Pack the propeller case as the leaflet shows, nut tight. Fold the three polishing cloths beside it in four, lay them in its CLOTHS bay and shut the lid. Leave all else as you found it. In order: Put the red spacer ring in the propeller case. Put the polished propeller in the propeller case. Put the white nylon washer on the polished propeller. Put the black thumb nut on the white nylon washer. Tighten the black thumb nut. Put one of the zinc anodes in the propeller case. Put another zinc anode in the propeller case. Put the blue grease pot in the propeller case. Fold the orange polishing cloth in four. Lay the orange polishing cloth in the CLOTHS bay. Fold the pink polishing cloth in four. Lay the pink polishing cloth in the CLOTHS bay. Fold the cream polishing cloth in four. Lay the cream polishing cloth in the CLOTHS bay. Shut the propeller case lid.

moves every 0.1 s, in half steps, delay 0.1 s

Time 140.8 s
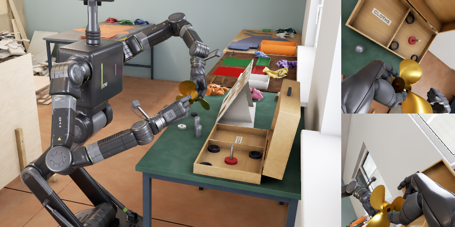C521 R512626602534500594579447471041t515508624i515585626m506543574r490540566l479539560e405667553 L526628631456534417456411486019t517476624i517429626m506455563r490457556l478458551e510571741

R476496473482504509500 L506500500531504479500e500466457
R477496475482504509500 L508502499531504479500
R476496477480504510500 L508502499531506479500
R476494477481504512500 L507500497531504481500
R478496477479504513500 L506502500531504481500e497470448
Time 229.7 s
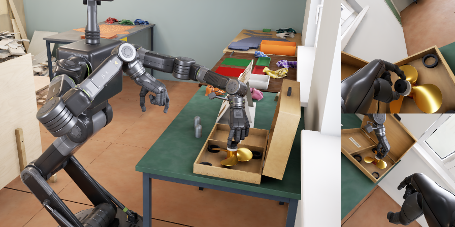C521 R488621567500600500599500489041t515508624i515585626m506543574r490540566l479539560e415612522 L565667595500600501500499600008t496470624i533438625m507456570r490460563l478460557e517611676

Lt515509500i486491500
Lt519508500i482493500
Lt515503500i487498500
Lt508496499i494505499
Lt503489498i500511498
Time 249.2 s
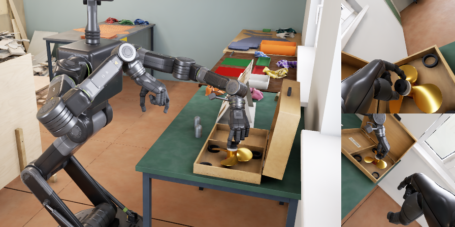C521 R488621567500600500599500489041t515508624i515585626m506543574r490540566l479539560e415612522 L565667595500600501501499600009t495471624i534437626m507456570r490460563l478460557e517612676

Lt519508499i482493499
Lt515503499i487498499
Lt508496499i494505499
Lt502490499i499511499
Lt500487498i501513498
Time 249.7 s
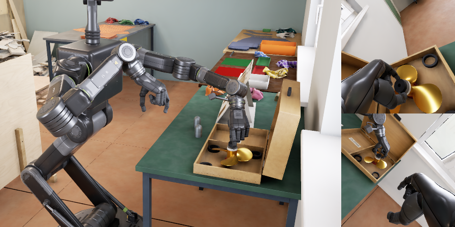C521 R488621567501600500599499489041t515508624i515585626m506543574r490540566l479539560e415612522 L565667595500600501501499600020t517479624i515430625m507456570r490460563l478460557e517612676

Lt497490498
Lt497490498i503511498
Lt495489498i504511497
Lt494488498i505511497
Lt493487498i506512497
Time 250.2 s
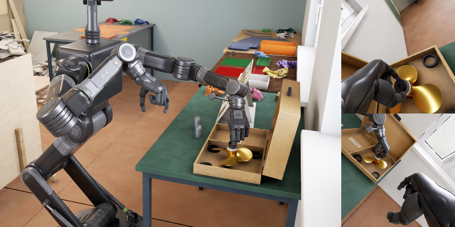C521 R488621567500600500599500489041t515508624i515585626m506543574r490540566l479539560e415612522 L565667595500600501501499600016t514476624i517433625m507456570r490460563l478460557e517612676

Lt494486498i506513497
Lt495485498i505514497
Lt497484498i503514497
Lt499485499i500514497
Lt495497500i503503500
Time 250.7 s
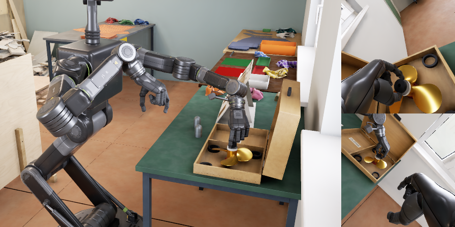C521 R488621567500600500599500489041t515508624i515585626m506543574r490540566l479539560e415612522 L565667595500600501500499600009t502471624i529437625m507456570r490460563l478460557e517612676

Lt494501500i503499500
L499500503t496503500i502497500
Lt503507500i497494500
Lt512509500i489491500
Lt519509500i483492500
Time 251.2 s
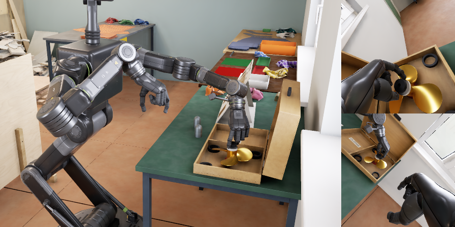C521 R488621567500600500599500489041t515508624i515585626m506543574r490540566l479539560e415612522 L565667595500600501501499600009t495471624i534437625m507456570r490460563l478460557e517612676

Lt517505500i484496500
Lt511499499i491502499
Lt504492499i497509499
Lt501488498i501513498
Lt498489498i502512498
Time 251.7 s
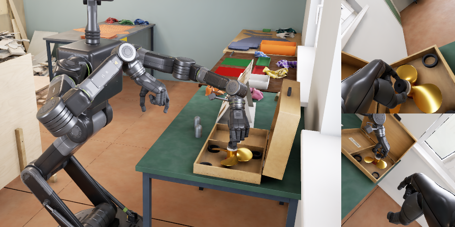C521 R488621567501600500599499489041t515508624i515585626m506543574r490540566l479539560e415612522 L565667595500600501501499600018t517477624i515431625m507456570r490460563l478460557e517612676

Lt497490498
Lt496490498i503511498
Lt495489498i505511497
Lt494487498i506512497
Lt494486498i507513497
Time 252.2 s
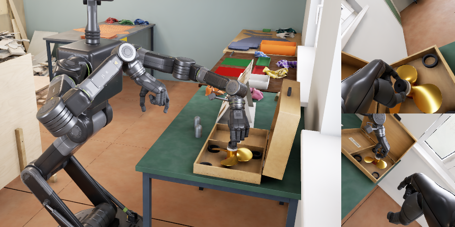C521 R488621567500600500599500489041t515508624i515585626m506543574r490540566l479539560e415612522 L565667595500600501501499600016t513476624i517433626m507456570r490460563l478460557e517612676

Lt494485498i505513497
Lt496485498i503514497
Lt498485499i500514497
Lt495497500i503504500
Lt495500500i504500500
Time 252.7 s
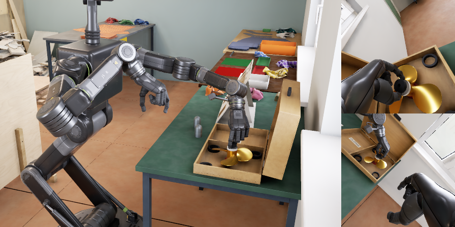C521 R488621567501600500599499489041t515508624i515585626m506543574r490540566l479539560e415612522 L565667595500600501500499600008t501470624i530438626m507456570r490460563l478460557e517612676

Lt495502500i503498500
Lt500505500i500496500
Lt508508500i492492500
Lt517509500i485491500
Lt519507499i483493499
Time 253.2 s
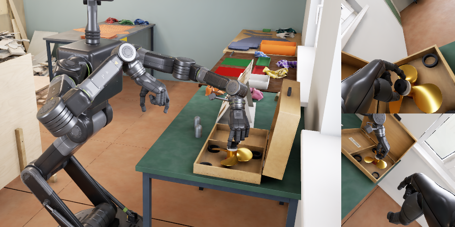C521 R488621567500600500599500489041t515508624i515585626m506543574r490540566l479539560e415612522 L565667595500600501501499600013t498473625i532434626m507456570r490460563l478460557e517612676

Lt513502499i488499499
Lt506494499i495507499
Lt502489499i500512499
Lt501488498i502513498
Lt498490498
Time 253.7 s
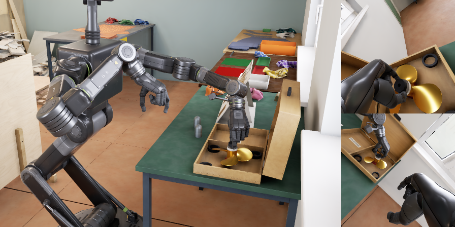C521 R488621567500600500599500489041t515508624i515585626m506543574r490540566l479539560e415612522 L565667595500600501501499600017t517476624i515432625m507456570r490460563l478460557e517612676

Lt497490498i503511498
Lt495489498i504511497
Lt494488498i506512497
Lt494487498i506512497
Lt494485498i505513497
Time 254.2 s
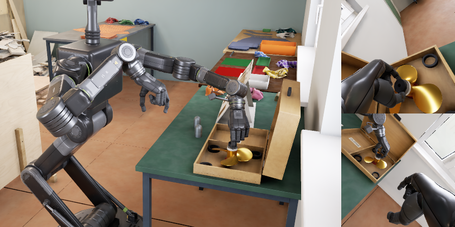C521 R488621567500600500599500489041t515508624i515585626m506543574r490540566l479539560e415612522 L565667595500600501501499600016t512476624i519433626m507456570r490460563l478460557e517612676

Lt496485498i504514497
Lt498485499i502514497
Lt500486499
Lt495499500i503501500
Lt494502500i503498500
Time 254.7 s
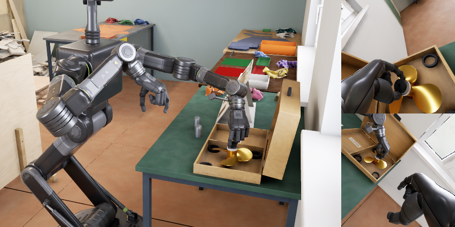C521 R488621567501600500599499489041t515508624i515585626m506543574r490540566l479539560e415612522 L565667595500600501500499600006t500469624i531439625m507456570r490460563l478460557e517612676

Lt496504500i502497500
Lt504507500i496493500
Lt514509500i488491500
Lt519508500i482492500
Lt516504499i485497500
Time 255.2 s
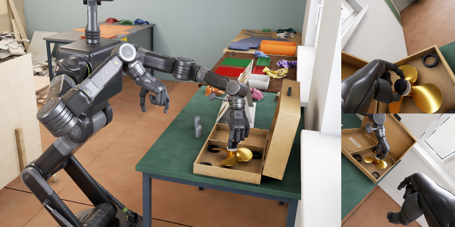C521 R488621567500600500599500489041t515508624i515585626m506543574r490540566l479539560e415612522 L565667595500600501501499600016t501475625i529432626m507456570r490460563l478460557e517612676

Lt509497499i492504499
Lt504491498i499510498
Lt501488498i501513498
Lt498489498i502512498
Lt497490498
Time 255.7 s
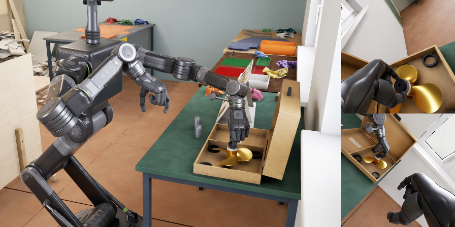C521 R488621567500600500599500489041t515508624i515585626m506543574r490540566l479539560e415612522 L565668595500600501501499600017t516476624i515432625m507456570r490460563l478460557e517612676

Lt496489498i504511497
Lt495488498i506511497
Lt494487498i507512497
Lt493486498i506513497
Lt494485498i505515497
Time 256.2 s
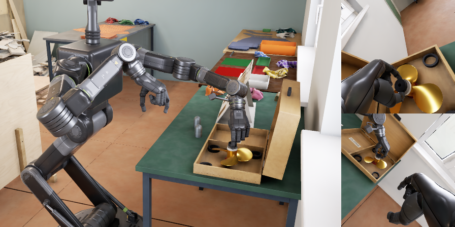C521 R488621567500600500599500489041t515508624i515585626m506543574r490540566l479539560e414612522 L565667595500600501500499600015t510475624i522433626m507456570r490460563l478460557e517612676

Lt495484498i503514497
Li501514497
Lt492496499i504504499
Lt491498499i504501500
Lt492499499i503499500
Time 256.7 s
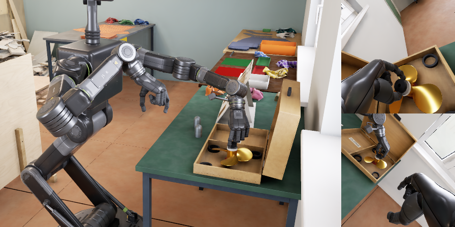C521 R488621567500600500599500489041t515508624i515585626m506543574r490540566l479539560e414612522 L565667595500600501500499600009t500472625i532438625m507456570r490460563l478460557e517612676

Lt500504500i498495500
Lt510509500i491491500
Lt518509500i484491500
Lt519507500i484494500
Lt512500499i489501499
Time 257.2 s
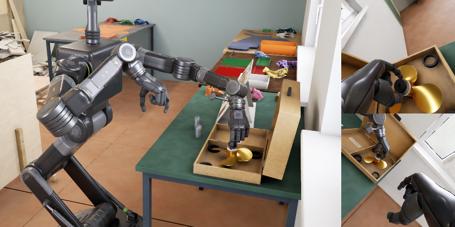C521 R488621567500600500599500489041t515508624i515585626m506543574r490540566l479539560e415612522 L565667595500600501501499600019t505477624i525430626m507456570r490460563l478460557e517612676

Lt505493499i496508499
Lt501488498i500513498
Lt498489498i502512498
Lt497490498
Lt496490498i503511498
Lt495489498i504511497
Lt493488498i506511497
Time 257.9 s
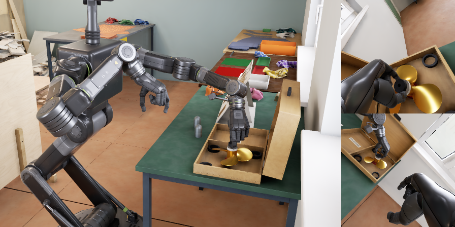C521 R488621567500600500599500489041t515508624i515585626m506543574r490540566l479539560e415612522 L565667595500600501500499600016t516476624i516433625m507456570r490460563l478460557e517612676

Lt492486498i507512497
Lt491485498i507514497
Lt491484498i505515497
Lt492483498i501514498
Lt494486498i499511498
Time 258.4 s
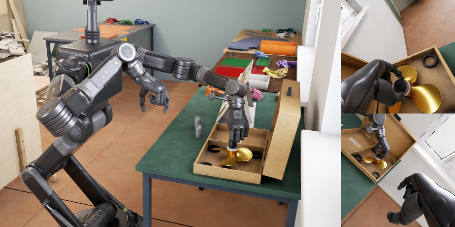C521 R487621567501600500599499489041t515508624i515585626m506543574r490540566l479539560e415612522 L564667596500600501500499600013t511475626i528437625m507456570r490460563l478460557e517612677

Lt492490498i500505499
Lt488494498i503499500
Lt486496498i504496500
L501500502t496502499i501495500
Lt506507499i494492499
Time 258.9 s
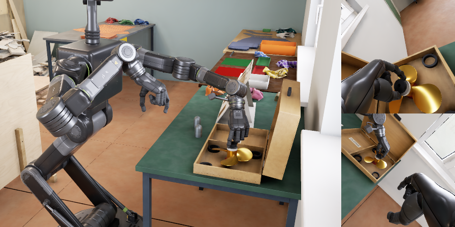C521 R488621567500600500599500489041t515508624i515585626m506543574r490540566l479539560e415612522 L565667595500600501500499600008t500471625i533439626m507456570r490460563l478460557e516612676

Lt515509500i486491500
Lt517508499i484493500
Lt498499500i501501500
Lt503500500i498499500m500500503r500500502l500500501
Lt504501500i496498500m500500504l501501503
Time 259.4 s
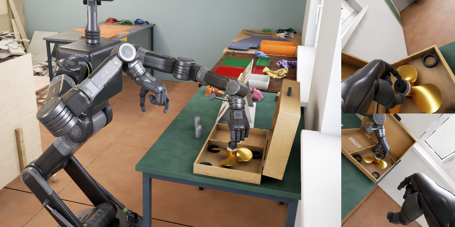C521 R488621567501600500599499489041t515508624i515585626m506543574r490540566l479539560e415612522 L565668595500600501501499600022t512479624i519428626m507456570r490460563l478460557e517612676

Lt508501500i492498500
Lt505504500i496496500r500500502
L499498503t501503500i497497500
L499500503i498498500
hold
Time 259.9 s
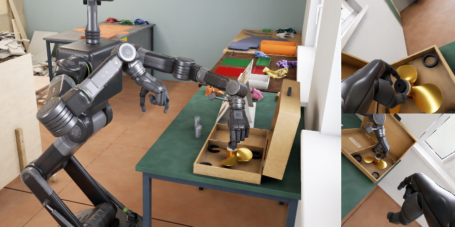C521 R488621567500600500599500489041t515508624i515585626m506543574r490540566l479539560e415612522 L565668595500600501501499600025t515481625i516425626m507456574r490460565l479461560e517612676

hold
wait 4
L499500503
hold
L497500503
hold
